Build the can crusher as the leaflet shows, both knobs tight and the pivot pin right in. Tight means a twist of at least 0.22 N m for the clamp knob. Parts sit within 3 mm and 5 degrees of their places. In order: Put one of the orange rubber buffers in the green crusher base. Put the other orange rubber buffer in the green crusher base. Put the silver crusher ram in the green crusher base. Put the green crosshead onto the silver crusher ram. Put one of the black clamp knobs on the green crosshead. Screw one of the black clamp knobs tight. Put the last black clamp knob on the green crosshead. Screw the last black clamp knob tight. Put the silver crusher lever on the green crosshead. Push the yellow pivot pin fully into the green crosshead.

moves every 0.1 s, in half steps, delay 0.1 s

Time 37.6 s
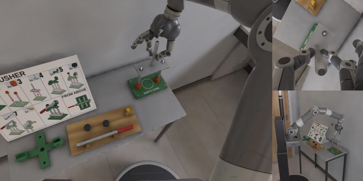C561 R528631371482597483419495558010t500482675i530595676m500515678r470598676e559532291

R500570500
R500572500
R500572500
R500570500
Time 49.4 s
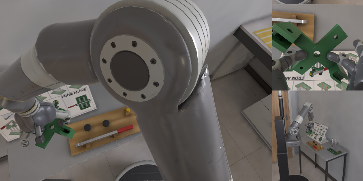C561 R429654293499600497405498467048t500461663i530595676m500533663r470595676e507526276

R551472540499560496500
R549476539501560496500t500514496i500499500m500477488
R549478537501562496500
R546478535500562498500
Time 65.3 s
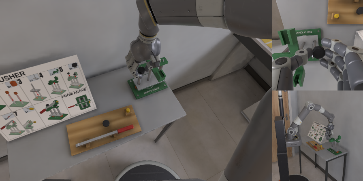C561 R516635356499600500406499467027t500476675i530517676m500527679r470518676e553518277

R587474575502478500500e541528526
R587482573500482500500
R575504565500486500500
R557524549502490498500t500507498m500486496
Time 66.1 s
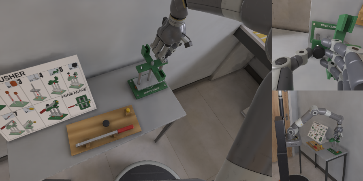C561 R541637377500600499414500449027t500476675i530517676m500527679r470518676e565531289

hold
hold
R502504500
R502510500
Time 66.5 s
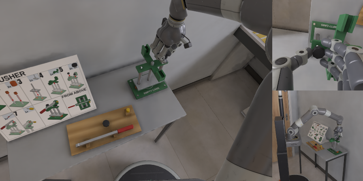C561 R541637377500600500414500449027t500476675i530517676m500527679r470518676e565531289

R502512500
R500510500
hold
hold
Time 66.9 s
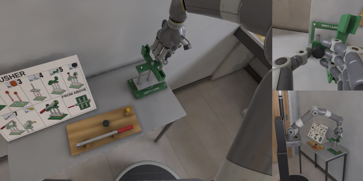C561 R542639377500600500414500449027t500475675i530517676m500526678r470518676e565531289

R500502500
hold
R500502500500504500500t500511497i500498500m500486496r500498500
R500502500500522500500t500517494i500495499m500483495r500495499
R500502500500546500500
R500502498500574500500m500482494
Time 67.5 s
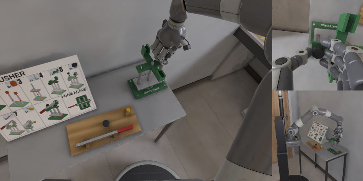C561 R542639377500600500411500455027t500476675i530515676m500526678r470516676e565531289

R498502498500594500500t500514496i500499500m500484496r500499500
R498502498500600500500t500512496i500501500m500485496r500501500
R498502498500602498500t500510497i500502501m500486496r500502501
R498502500500602498500t500509497i500503501m500487496r500503501
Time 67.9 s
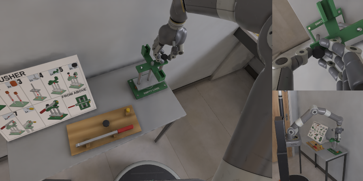C561 R542639377499600500402499518027t500476676i530512675m500526678r470513675e560529289

R498502500500602500500t500508498
R500502500500604500500m500486496
R500502500500606500500e480496499
R500502500500606500500
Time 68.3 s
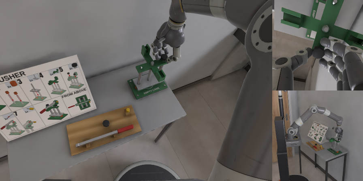C561 R542639377500600500444500583027t500475676i530515676m500526678r470516676e554528288

R500502500500606500500
R500502500500606500500
R500502500500606500500
R500502500500608500500
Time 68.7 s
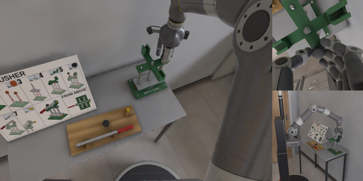C561 R541639377500600500522500598027t500475676i530515676m500526678r470516676e548527288

R500502500500608500500
R500502500500606500500
R500502500500606500500
R502502500500608500500
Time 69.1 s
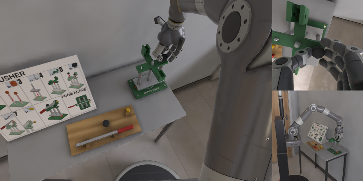C561 R541640377500600500586500550027t500475676i530515676m500526678r470516676e542527288

R502502500500608500500
R502502500500606500500i500501500m500487496r500501500
R502502500498606500500e474506504
R502502500498608500500
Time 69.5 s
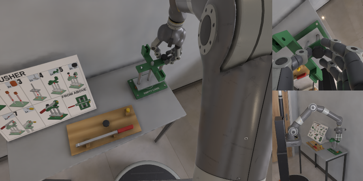C561 R541640377500600501596500471027t500475676i530515676m500526678r470516676e535527288

R502502500500608500500
R500502498500606498500
R500502498500606498500t500510497
R500502500500590500500
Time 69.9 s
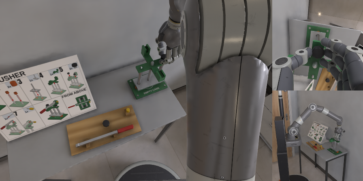C561 R541640377500600500543500410027t500475676i530516676m500526678r470517676e528529289

R500502498500566500500t500509497m500488497
R500502498500540500500t500504499m500495499
Rt500499500m500501500
Rt500498500i500502500m500502500r500502500
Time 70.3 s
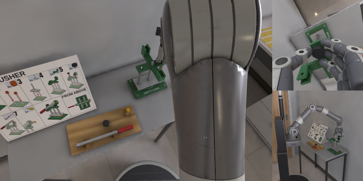C561 R541640377500600501492501400028t500475676i530516676m500526678r470517676e523530289

R500502500t500497500i500504500m500503500r500504500
Rt500496500i500505500m500504500r500505500
Rt500493500i500511501m500507500r500510501
Ri500511501m500503499r500510501
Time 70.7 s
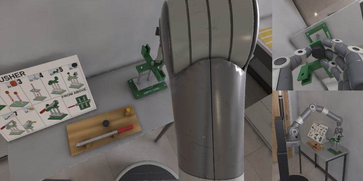C561 R541640377500600500491500400034t500471676i530519676m500529678r470520676e523530289

Rt500497499i500509501r500508501
Rm500499500r500505501
hold
R500498498500484500500
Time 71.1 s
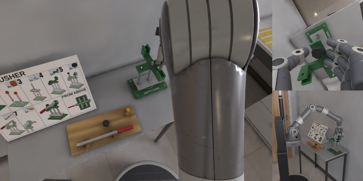C561 R541640377500600500491500400042t500466676i530530677m500532678r470530677e523530289

R501494496500462500500
R501494496500434500500e530488495
R500496500500408500500
R500498502500396500500
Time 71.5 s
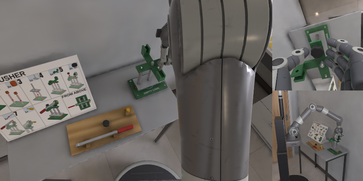C561 R541639377500600500520500402042t500467676i530531678m500532678r470531678e526529288

R500500500500394500500
R500500500500394500500
R502500500500394500500
R500500502500394500500
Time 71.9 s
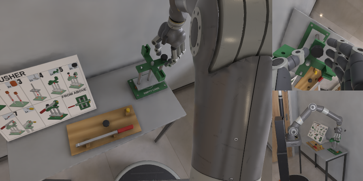C561 R542639377500600500585500447042t500467676i530531678m500532678r470531678e533527288

R500500500500394500500
R500500500500394500500
R500500500498394500500
R500500502498394500500
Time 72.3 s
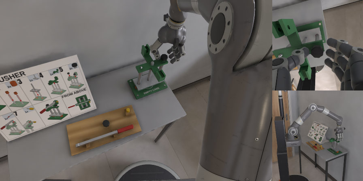C561 R542639377500600501597500526042t500467676i530531678m500532678r470531678e540527288

R500500500500394500500
R500500500500394500500
R500500500500394500500e535502500
R500500500500394500500
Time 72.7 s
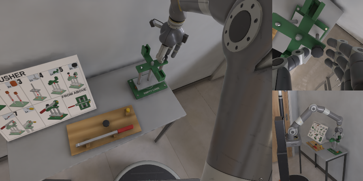C561 R541639377500600500547500588042t500467676i530531678m500532678r470531678e546527288

R500500500500394500500
R498500498500392500500
R498500500500394500500
R500500500500394500500
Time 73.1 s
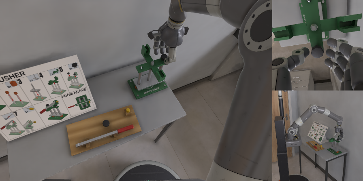C561 R541639377500600501467500594042t500467676i530531678m500532678r470531678e552527288

R502500500500394500500
R500500498498396500500
R500500498498398500500
R500500500500398500500
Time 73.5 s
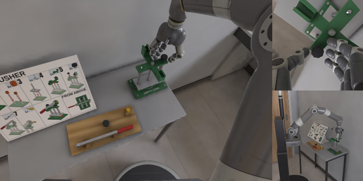C561 R541639377500600500409500541042t500467676i530531678m500532678r470531678e558529289

R500500500502398500500
R500502500500410500500t500504501i500496501m500495500r500496501
R502504500500430500500
R504504501500456500500t500505500i500496500m500495500r500495500
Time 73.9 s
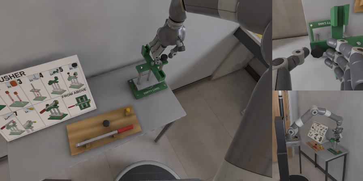C561 R541639377500600500406500467040t500467676i530530678m500531678r470531678e563530289

R502502500500480500500t500506500i500494500m500495500r500494500
Rt500504499i500498499m500498499r500497499
Rt500511496i500495498m500494498r500494498
Rt500517493i500492497m500491497r500492497
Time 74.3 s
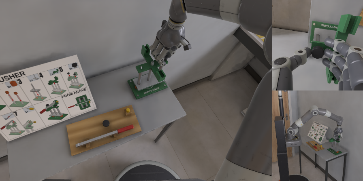C561 R542640377500600500414500448030t500473676i530525678m500526678r470524678e565531289

R500500500500514500500m500490497
R500498498500536500500t500516495i500493499m500488497r500494499e498500500
R498498498500560500500m500487496
R498498498500584500500i500498500m500486497
